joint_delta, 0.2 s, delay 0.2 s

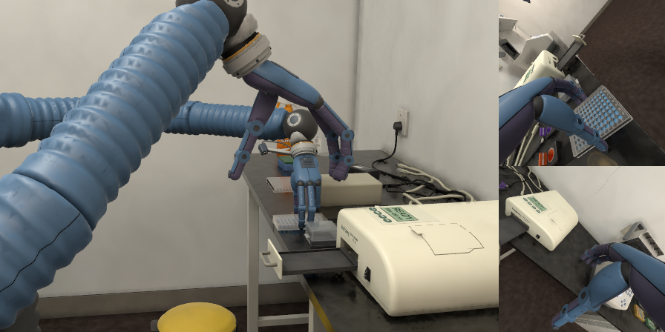R joints 85 64 -42 115 -108 98 -139, 669 -405 282, 0 0 -100, 100 0 0, 116, tips 15 -27 139, 23 111 142, 6 111 142, -11 111 137. L joints 94 41 -84 83 117 -67 -56, 830 162 18, 0 -4 -100, 2 100 -4, 82, tips 15 16 142, 24 -81 142, 7 -81 142, -9 -33 64. Torso joints 226. Camera 507 -1164 473, 14 96 -23, 99 -15 0

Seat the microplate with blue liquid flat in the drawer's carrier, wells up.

L503501503501501496502485t500490503i499504500m500506499r500499497
